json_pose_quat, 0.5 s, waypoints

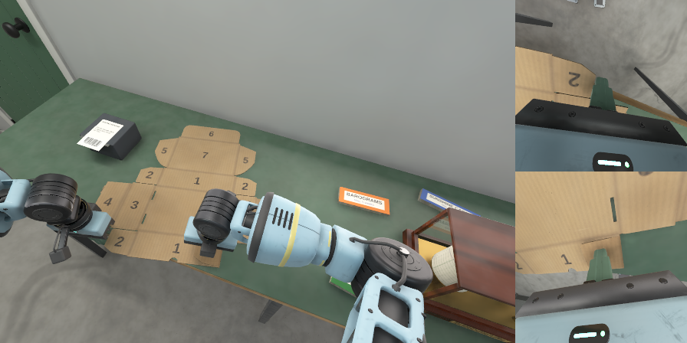R 349 -113 880, 3 17 -98, -9 -98 -18, 0. L 364 163 868, -1 1 -100, 9 100 0, 0. Base. Camera 138 -201 1500, 59 -4 -80, 2 -100 6
{"right": {"position": [0.349, -0.113, 0.880], "rotation": [0.088, -0.995, 0.044, -0.009], "gripper": 0.000}, "left": {"position": [0.364, 0.163, 0.868], "rotation": [0.003, -0.043, -0.999, -0.003], "gripper": 0.000}, "base": [0.000, 0.000, 0.000]}

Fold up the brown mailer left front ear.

{"right": {"position": [0.348, -0.113, 0.876], "rotation": [0.089, -0.995, 0.045, -0.008]}, "left": {"position": [0.362, 0.155, 0.871], "rotation": [0.002, -0.044, -0.999, 0.001]}}
